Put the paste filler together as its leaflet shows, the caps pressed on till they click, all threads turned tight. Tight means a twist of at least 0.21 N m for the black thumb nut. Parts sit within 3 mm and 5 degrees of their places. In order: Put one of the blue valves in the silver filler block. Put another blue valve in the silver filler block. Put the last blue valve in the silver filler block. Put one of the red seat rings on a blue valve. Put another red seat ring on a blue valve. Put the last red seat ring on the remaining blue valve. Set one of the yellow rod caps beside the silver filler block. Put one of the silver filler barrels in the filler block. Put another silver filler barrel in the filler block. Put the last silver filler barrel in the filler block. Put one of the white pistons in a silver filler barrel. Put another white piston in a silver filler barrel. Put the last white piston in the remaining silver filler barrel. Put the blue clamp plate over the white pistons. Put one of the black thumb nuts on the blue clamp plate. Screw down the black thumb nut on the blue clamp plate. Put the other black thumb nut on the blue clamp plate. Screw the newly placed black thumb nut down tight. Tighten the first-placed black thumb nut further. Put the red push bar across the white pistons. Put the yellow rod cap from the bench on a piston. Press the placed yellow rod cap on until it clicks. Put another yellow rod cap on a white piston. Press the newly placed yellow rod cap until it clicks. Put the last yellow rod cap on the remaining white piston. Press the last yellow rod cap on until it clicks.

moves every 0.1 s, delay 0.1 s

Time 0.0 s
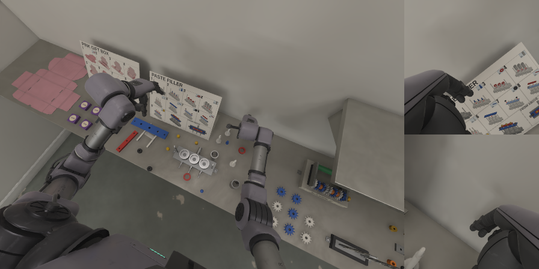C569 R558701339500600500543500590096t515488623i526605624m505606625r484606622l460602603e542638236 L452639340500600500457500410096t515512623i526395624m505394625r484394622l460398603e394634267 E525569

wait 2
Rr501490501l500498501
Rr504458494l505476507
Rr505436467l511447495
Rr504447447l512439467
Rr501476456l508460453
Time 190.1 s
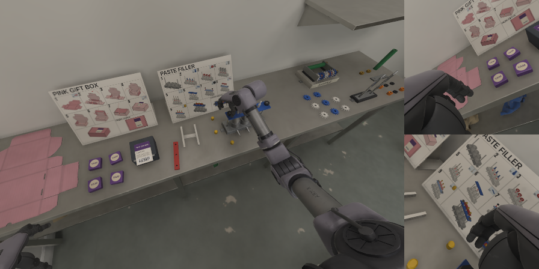C558 R528658385500600500435500576063t514503624i524581625m505582625r489540566l473538559e570635296 L385641242500600500556500417096t515512623i526395624m505394625r484394622l460398603e418637156 E466558

R492499519t502512500
R503499521t499514500
R514499516t496510500
R520500507t495504500
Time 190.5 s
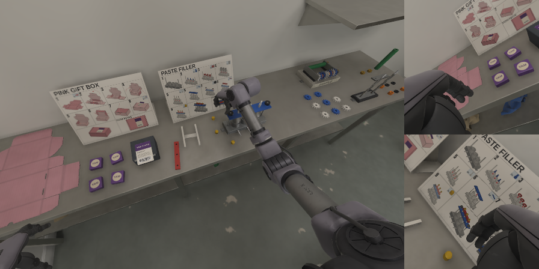C558 R527658392500600500436500577050t519517624i524581625m505582625r489540566l473538559e567632301 L385641243500600500555500417096t515512623i526395624m505394625r484394622l460398603e418637156 E466558

R519501495t496500500
R515502486t497495500
R507502482t498491500
R498502480t501486501
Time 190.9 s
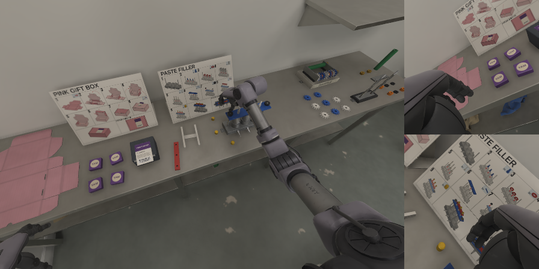C558 R533657390500600501435499576042t512525623i524581625m505582625r489540566l473538559e575633298 L385641243500600500555500417096t515512623i526395624m505394625r484394622l460398603e418637156 E466558

R487502483t504485501
R479502489t508488501
R478501500t510496501
R483500511t509503501
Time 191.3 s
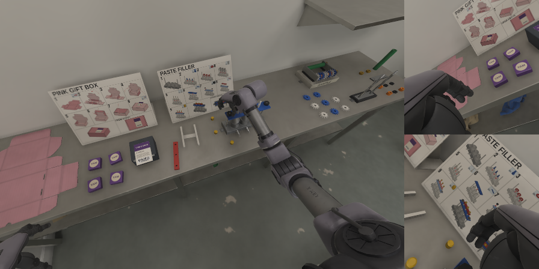C558 R528658385500600500435500576065t513502624i524581625m505582625r489540566l473538559e571635296 L385641242500600500556500417096t515512623i526395624m505394625r484394622l460398603e418637156 E466558

R492499519t506507500
R501499520t502511500
R512499515t498513500
R520499508t492511500
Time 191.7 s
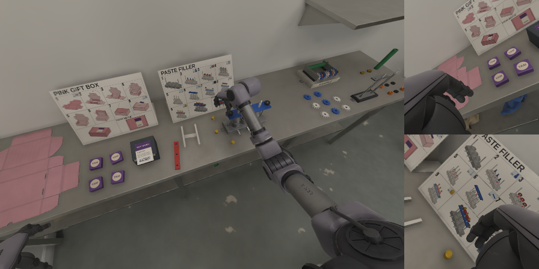C558 R526658391500600500436500577059t526507624i524581625m505582625r489540566l473538559e567632300 L384641242500600500556500417096t515512623i526395624m505394625r484394622l460398603e418637156 E466558

R523500498t489505500
R519501488t489497501
R508503481t492489501
R498503479t495483502
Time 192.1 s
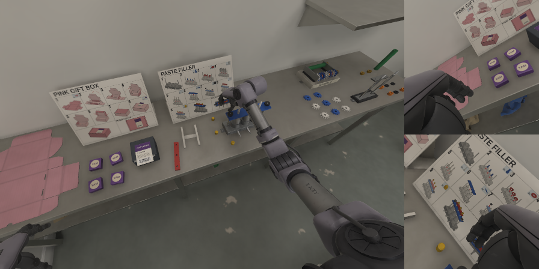C558 R533657390500600501436499577039t514528622i524581625m505582625r489540566l473538559e575633298 L385641243500600500555500417096t515512623i526395624m505394625r484394622l460398603e418637156 E466558

R488504482t501479502
R481505487t504479502
R479506497t508485501
R483507507t511492501
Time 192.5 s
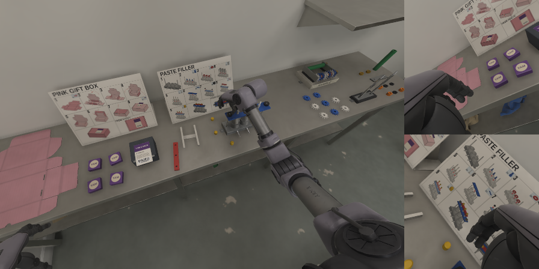C558 R528656386501600501435500576063t504504623i524581625m505582625r489540566l473538559e570635297 L385641242500600500556500417096t515512623i526395624m505394625r484394622l460398603e418637156 E466558

R492506514t515500502
R497506516t516506502
R495506514t513513501
R492505512t509520501
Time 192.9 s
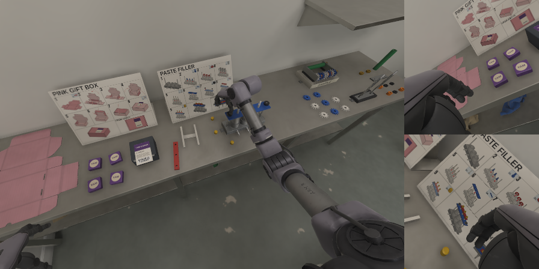C558 R528657392502600499435502576076t516490623i524581625m505582625r489540566l473538559e565631301 L385642242500600500556500417096t515512623i526395624m505394625r484394622l460398603e418637156 E466558

R502505510t506527501
R514504507t503533500
R521504497t499537499
R520505485t494538497
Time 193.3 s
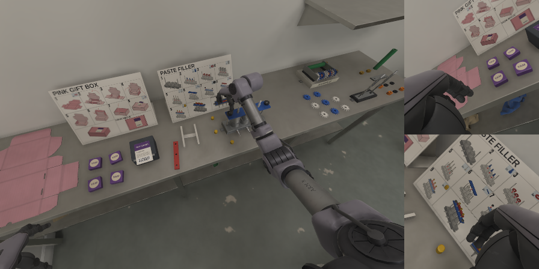C558 R533656393502600498435502576068t526499624i524581625m505582625r489540566l473538559e570630302 L385641243500600500556500417096t515512623i526395624m505394625r484394622l460398603e418637156 E466558

R507506476t493533496
R495507474t494524496
R491506482t497514498
R492505491t502507500
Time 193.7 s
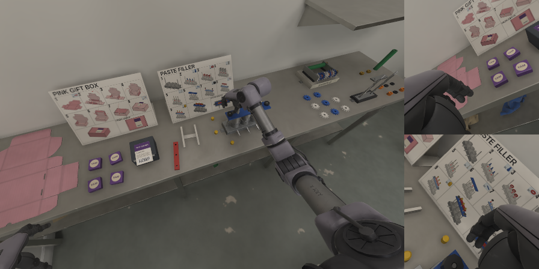C558 R535656386502600500435501576042t513525621i524581625m505582625r489540566l473538559e578634296 L385641243500600500555500417096t515512623i526395624m505394625r484394622l460398603e418637156 E466558

Rt505503501
Rt507501502
Rt508499502
Rt508497503
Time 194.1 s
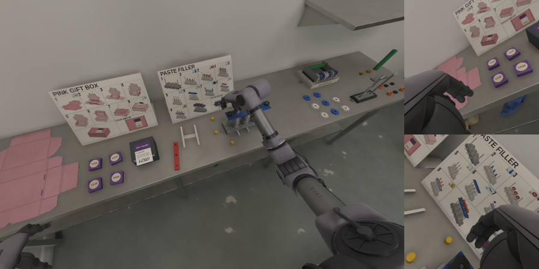C558 R534656385501600501435500576043t511523622i524581625m505582625r489540566l473538559e578634295 L385641243500600500556500417096t515512623i526395624m505394625r484394622l460398603e418637156 E466558

Rt508496502
R499508495t503498502i500497500m500497500
R503509491t501497501i500495500m500495500
R505510490499493501500m500495500
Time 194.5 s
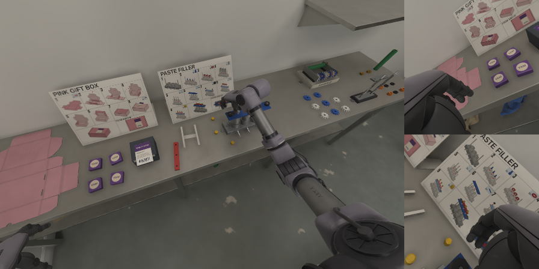C558 R534656384501600501435500576040t514524624i523579625m505579625r489540566l473538559e579634295 L385641243500600500556500417096t515512623i526395624m505394625r484394622l460398603e418637156 E466558

R503510492499478501500i500495500m500495500
R502509494499466500500t501494501i500499500m500498500
R502509496499461500500t501498501i500499500m500498500
R502509497500460501500t500503500i500497500m500497499r500500497l500500498
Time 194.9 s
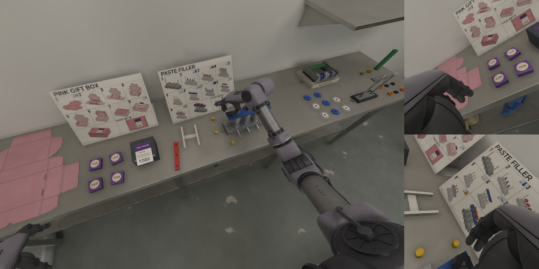C558 R535656383501600500413501550032t516528622i523575625m505575625r489540566l473538559e581629300 L385641243500600500555500417096t515512623i526395624m505394625r484394622l460398603e418637156 E466558

R502508498500461501500t499506500i500494500m500495499
R501508498499468501500i500494499m500495498r500500497l500500497
R499507498499482501500t497486503i500500501m500500501r500500502l500500502
Rt496482503i500502500r500500503
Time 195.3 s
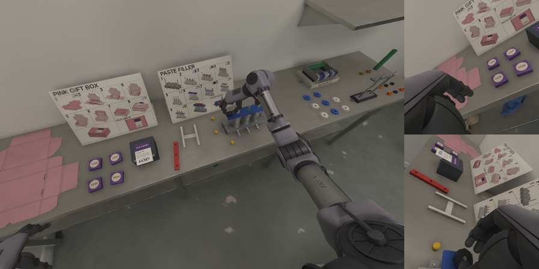C558 R536656383500600500400500502022t518533622i523570625m505571624r489540563l473538557e575622308 L385641243500600500556500417096t515512623i526395624m505394625r484394622l460398603e418637156 E466558

Rt496480503
R501508498t496480503i500501500
Rt497493503i500496500m500497500
R503509498500501500500t498497502m500495500
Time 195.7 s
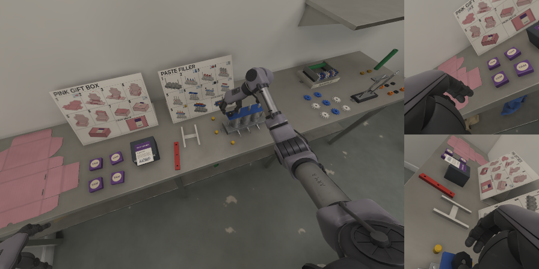C558 R535656383500600500400500501029t517528622i523573625m505573626r489540566l473538560e575622308 L385641243500600500555500417096t515512623i526395624m505394625r484394622l460398603e418637156 E466558

R503509498i500495500m500494500
Rt498498502i500495500m500495500
Ri500496500m500494500
R500509498499501500500t498497502i500495500m500494500
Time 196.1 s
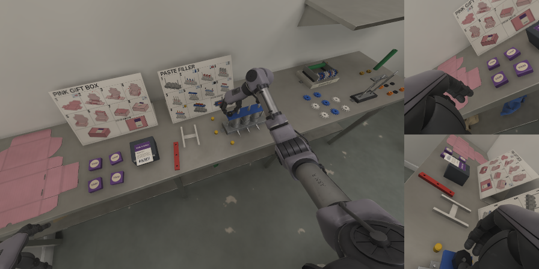C558 R535656383500600501400500502018t517532623i522566625m505565626r489540566l473538560e575622307 L385641243500600500555500417096t515512623i526395624m505394625r484394622l460398603e418637156 E466558

Rt498498502i500495500m500494500
Rt497499502i500500499m500494500
R500509498500502501500i500501500m500494500
R500510497500504501500t498501501m500494500
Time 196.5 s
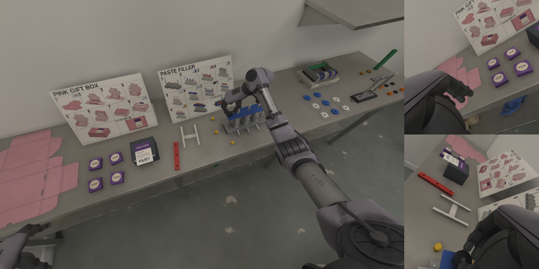C558 R535656383501600501400501503014t517533624i522564625m505559626r489540566l473538560e575622307 L385641243500600500556500417096t515512623i526395624m505394625r484394622l460398603e418637156 E466558

R500510497499510501500t498502500m500499499
R500510497499519501500t498503500
R500510497500526501500
R499510497500528501500
